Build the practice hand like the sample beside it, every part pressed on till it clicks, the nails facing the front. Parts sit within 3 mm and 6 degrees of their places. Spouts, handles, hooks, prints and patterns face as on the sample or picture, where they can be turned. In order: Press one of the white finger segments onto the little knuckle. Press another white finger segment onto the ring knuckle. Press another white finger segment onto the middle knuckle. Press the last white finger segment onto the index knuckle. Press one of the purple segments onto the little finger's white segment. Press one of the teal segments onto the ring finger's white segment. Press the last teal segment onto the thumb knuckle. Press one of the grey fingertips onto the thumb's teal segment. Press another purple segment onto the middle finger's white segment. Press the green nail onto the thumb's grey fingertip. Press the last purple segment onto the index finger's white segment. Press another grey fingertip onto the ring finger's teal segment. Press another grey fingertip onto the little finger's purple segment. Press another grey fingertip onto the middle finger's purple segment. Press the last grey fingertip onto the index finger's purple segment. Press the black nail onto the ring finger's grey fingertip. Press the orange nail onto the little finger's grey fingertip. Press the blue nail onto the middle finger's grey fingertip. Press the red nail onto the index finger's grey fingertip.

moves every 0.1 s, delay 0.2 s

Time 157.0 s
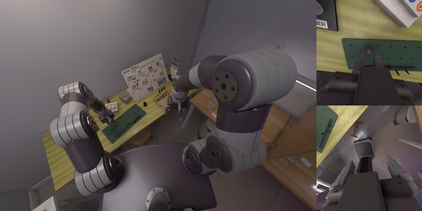C557 R523643332500600500599500514094e537534286 L407709346501600500578500562027e419588320

hold
L500501499500499501500
L501504499
L501509499500499500500
L501514499
L501517498
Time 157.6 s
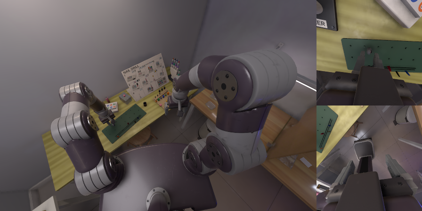C557 R523643332500600500599500514094e537534286 L407711346500600500578500563027e419590321

L501516499
L501511499
L501506499
hold
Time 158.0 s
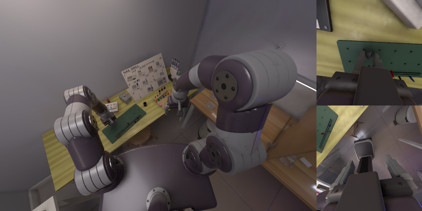C557 R523643332500600500599500514094e537534286 L408718346500600500578500563027e419596322

L501499499500499500473
hold
hold
hold
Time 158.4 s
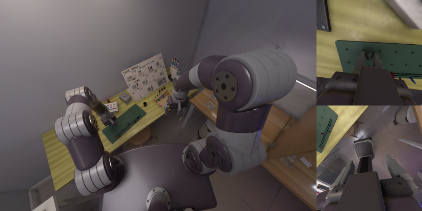C557 R523643332500600500599500514094e537534286 L408718346500600500577500564027e419596322

hold
hold
hold
L500497500
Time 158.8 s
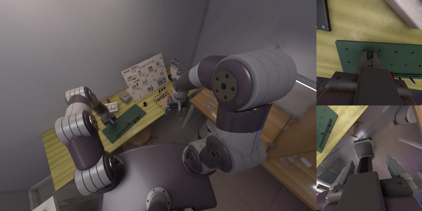C557 R523643332500600500599500514094e537534286 L408718346500600500577500564017e419596322

L500492500
L500482499
L500472499500501500500
L498462498500503500500
L494455497500506500500
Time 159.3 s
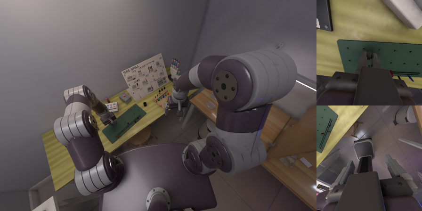C557 R523643332500600500599500514094e537534286 L408711346500600500577500563017e419590321

L484453495500513500500
L473455492499522500500
L462458489499531500500
L455458488499537500500
